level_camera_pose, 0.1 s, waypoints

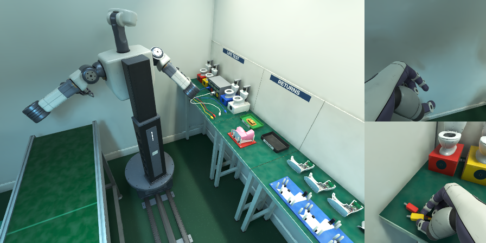R 1 880 1668, -30 82 49, 86 1 51, 1, tips 16 34 124, 16 57 125, 7 43 71, -10 40 63, -21 39 57. L -731 769 1311, 51 82 26, 45 0 -89, 12, tips 15 -28 124, 15 -65 125, 6 -44 74, -10 -40 66, -22 -39 59. Base. Camera 894, -1 63 78, 100 2 0
R500720667470582549586501551001t500500500i500500500m500500500r500500500l500500500 L317692578551582526545500411012t500500500i500500500m500500500r500500500l500500500 B500500500

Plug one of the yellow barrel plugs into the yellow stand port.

R500720667471582549587501550000t501519493i504479491m500500496r500500496l500501498 L317692578551582527546501411012i499499500l501500500
